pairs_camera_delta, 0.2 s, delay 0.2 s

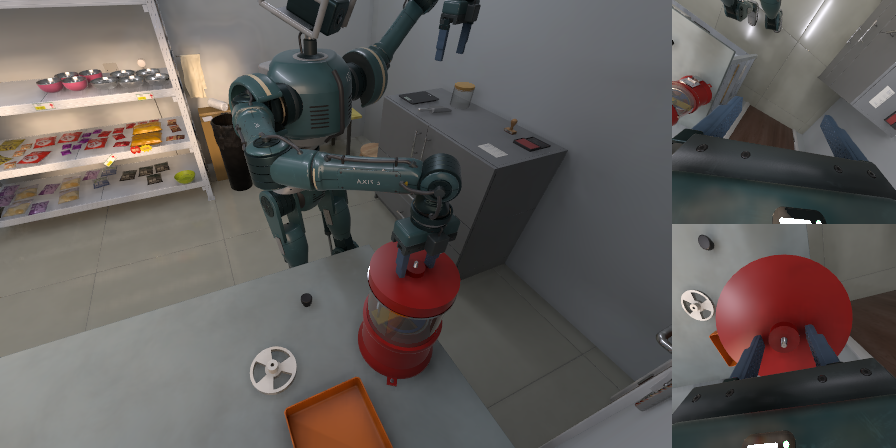R 160 84 623, -1 75 66, 93 -24 29, 58. L 322 -483 870, -2 75 66, 70 -46 54, 110. Base. Camera 775, 1 -75 -66

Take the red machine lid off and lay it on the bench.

R: position x=+0 y=+1 z=+1 grip=-40 | L: position x=+0 y=+0 z=+0 | base forward=+0 left=+0 turn_left=+0.0
